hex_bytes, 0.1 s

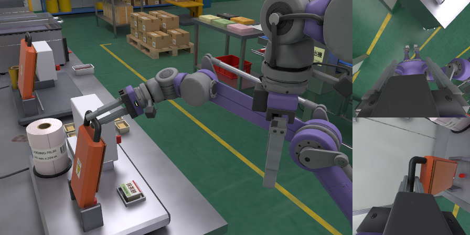R -229 431 796, -89 35 -28, 31 94 16, 18. L 158 320 444, 0 100 0, 28 0 96, 80. Camera 1653, 0 47 88, 100 0 0

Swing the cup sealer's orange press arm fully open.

80080080080080080080A800800800800800800000
